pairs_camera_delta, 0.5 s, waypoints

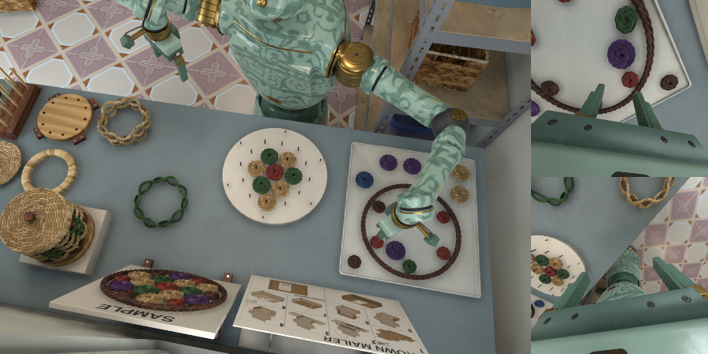R -267 -317 1081, 1 41 91, -68 -67 31, 110. L 350 149 1081, 1 40 92, -86 47 -19, 51. Base. Camera 1140, -1 -40 -92

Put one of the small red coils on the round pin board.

R: position x=+0 y=+0 z=+0 | L: position x=+158 y=+49 z=-5 rotation rx=-0.6 ry=-6.6 rz=-16.3 | base forward=+0 left=+0 turn_left=+0.0
